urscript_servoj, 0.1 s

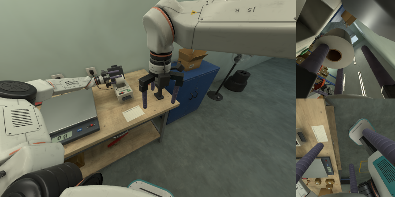R joints 136 15 80 100 101 105 -134, 428 77 345, 0 0 -100, 0 -100 0, 116. L joints 117 65 30 72 60 -64 43, 756 462 186, 70 -71 -5, 63 59 50, 83. Torso joints 769. Camera 135 28 630, 68 20 -70, 29 -96 0
servoj([2.3792, 0.2618, 1.3967, 1.7368, 1.7653, 1.8371, -2.3389]) # right
rq_move(0) # right
servoj([2.0342, 1.1307, 0.5276, 1.2488, 1.0500, -1.1183, 0.7543]) # left
rq_move(72) # left
set_torso([0.769])

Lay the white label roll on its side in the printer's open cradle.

servoj([2.0164, 1.1337, 0.5403, 1.2421, 1.0689, -1.1285, 0.7444]) # left
rq_move(92) # left
